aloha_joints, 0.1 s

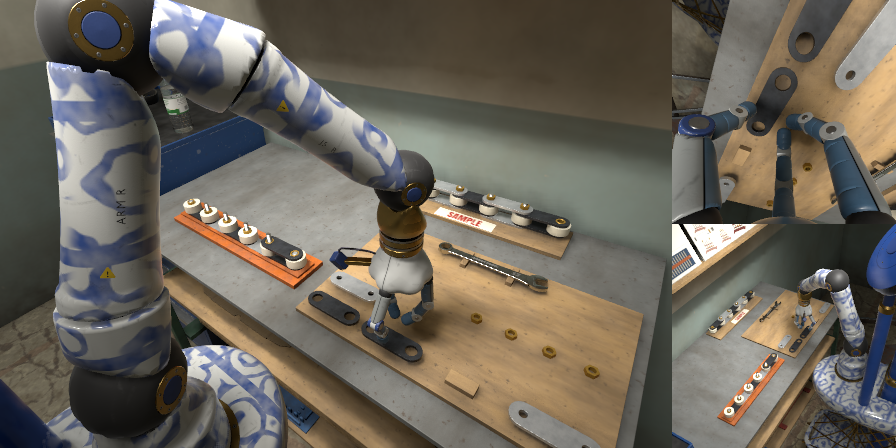R joints -23 16 -50 123 17 48 -38, 394 -135 59, 1 0 -100, 100 -1 1, 28, tips 0 -43 147, 10 6 146, -10 6 146. Torso joints 473. Base. Camera 29 -342 542, 61 54 -58, 63 -78 -7
[-0.396, 0.277, -0.881, 2.145, 0.297, 0.831, -0.657, 0.20, 0.000, -0.043, 0.147, 0.010, 0.006, 0.146, -0.010, 0.006, 0.146, 0.473, 0.000, 0.000, 0.000]

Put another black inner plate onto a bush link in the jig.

[-0.390, 0.284, -0.875, 2.148, 0.306, 0.823, -0.664, 0.20, 0.000, -0.044, 0.146, 0.010, 0.005, 0.147, -0.010, 0.006, 0.146, 0.473, 0.000, 0.000, 0.000]
